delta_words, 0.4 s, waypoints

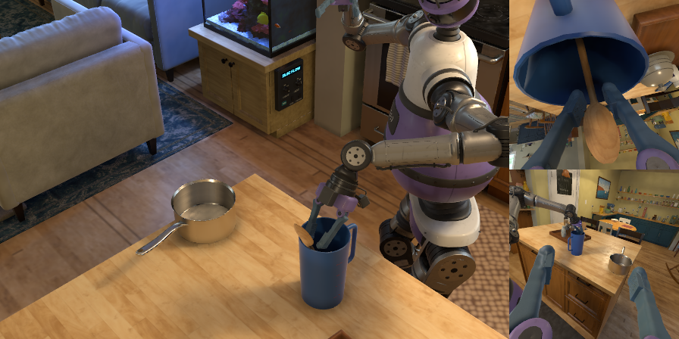R 220 789 1798, -28 7 -96, -95 12 29, 100. L 102 996 1033, -44 80 -41, 67 -1 -74, 24. Camera 1203, -2 61 79, 100 4 0

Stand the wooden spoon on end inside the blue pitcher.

R right 0 L right 22 up 28 away 20 tipaway 0
